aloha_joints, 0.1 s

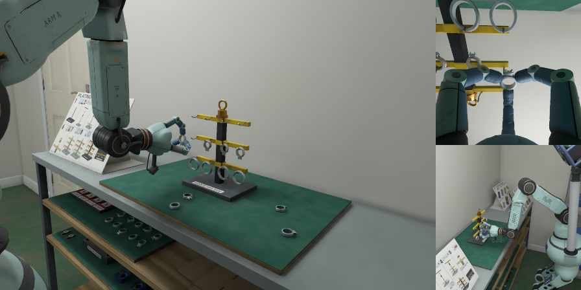R joints -30 42 123 29 -77 -69, 561 207 163, 99 3 -13, 4 88 48, 23, tips 0 -19 130, 17 9 130, -17 9 130. Torso joints 271. Base. Camera -63 -444 356, 75 62 -23, 64 -77 4
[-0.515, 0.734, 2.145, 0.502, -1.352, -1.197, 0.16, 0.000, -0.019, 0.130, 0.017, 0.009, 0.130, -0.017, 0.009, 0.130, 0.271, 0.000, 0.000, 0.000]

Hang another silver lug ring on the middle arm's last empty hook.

[-0.516, 0.766, 2.127, 0.523, -1.410, -1.171, 0.06, 0.000, -0.007, 0.123, 0.000, 0.000, 0.117, -0.001, 0.001, 0.118, 0.271, 0.000, 0.000, 0.000]
